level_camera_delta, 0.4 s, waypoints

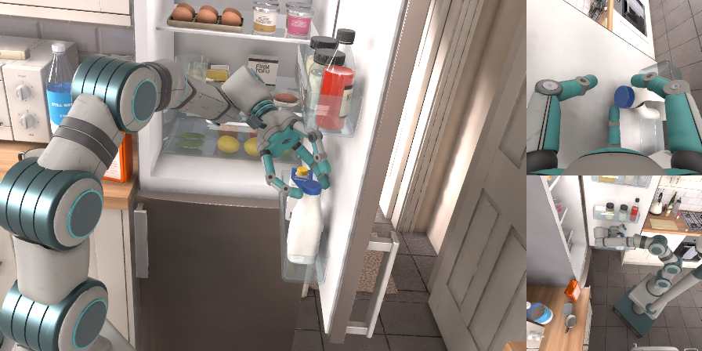R 152 475 851, 56 40 -72, -25 91 32, 66, tips 0 -43 179, 37 21 179, -37 22 178. Camera 723, 5 49 87, 100 -10 0

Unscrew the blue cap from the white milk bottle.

R499503501500500500490t500506500i494498500m503498500
